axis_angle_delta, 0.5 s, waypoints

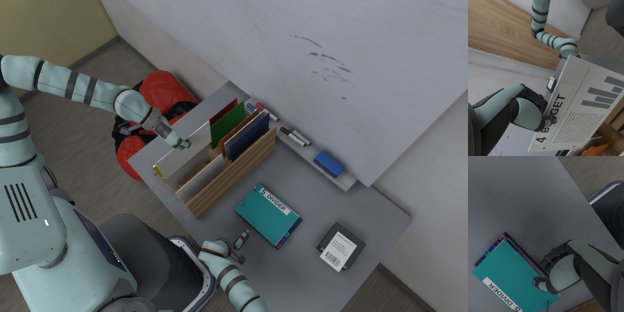R 425 -207 826, 94 6 -34, -34 -2 -94, 21, tips 13 23 104, 18 57 105, 3 56 105. L 445 68 1140, 40 -2 -91, -1 100 -2, 0, tips 14 -33 104, 20 -44 105, 4 -45 105. Base. Camera 308 -381 1872, 26 37 -89, 73 -68 -8

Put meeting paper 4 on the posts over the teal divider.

right position: 0.0 -0.2 -0.1; rotation: 0.97 0.24 0.11 0.1; gripper: 2.2; thumb: 0.0 0.0 0.0; index: 0.1 0.0 0.0; middle: 0.0 0.0 0.0
left position: 0.3 -16.8 14.3; rotation: -0.98 0.13 0.12 18.9; thumb: 0.2 -1.7 -0.7; index: -0.3 1.1 -0.5; middle: 0.0 0.6 -0.3
base: 0.0 0.0 0.0
